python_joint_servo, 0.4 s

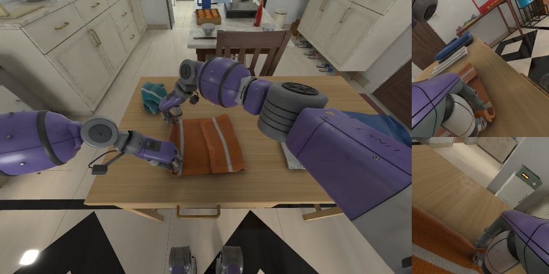R joints 105 -1 -84 46 100 -60 -53, 574 127 776, 0 -6 -100, -2 100 -6, 0, tips 18 46 121, 22 59 126, 3 54 124, -13 52 122. L joints 102 65 -98 121 102 -37 -49, 373 113 774, 0 -13 -99, -3 99 -13, 0, tips 14 -44 121, 23 -58 125, 3 -57 124, -13 -54 122. Torso joints 345. Base. Head 0 54. Camera 181 0 1214, 58 0 -81, 0 -100 0
right.servo_j([1.839, -0.024, -1.474, 0.801, 1.748, -1.041, -0.916])
right.gripper.move(0.000)
right.move_thumb(0.018, 0.046, 0.121)
right.move_index(0.022, 0.059, 0.126)
right.move_middle(0.003, 0.054, 0.124)
right.move_ring(-0.013, 0.052, 0.122)
left.servo_j([1.780, 1.138, -1.706, 2.119, 1.779, -0.644, -0.855])
left.gripper.move(0.000)
left.move_thumb(0.014, -0.044, 0.121)
left.move_index(0.023, -0.058, 0.125)
left.move_middle(0.003, -0.057, 0.124)
left.move_ring(-0.013, -0.054, 0.122)
torso.move(0.345)
base.move(0.000, 0.000, 0.000)
head.move(0.000, 0.951)

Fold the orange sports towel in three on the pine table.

right.servo_j([1.851, -0.006, -1.475, 0.837, 1.739, -1.048, -0.890])
right.move_thumb(0.021, 0.076, 0.102)
right.move_index(0.020, 0.032, 0.113)
right.move_middle(0.005, 0.043, 0.119)
right.move_ring(-0.013, 0.051, 0.122)
left.servo_j([1.790, 1.155, -1.695, 2.132, 1.788, -0.664, -0.854])
left.move_thumb(0.020, -0.077, 0.101)
left.move_index(0.019, -0.035, 0.114)
left.move_middle(0.004, -0.046, 0.119)
left.move_ring(-0.013, -0.053, 0.122)
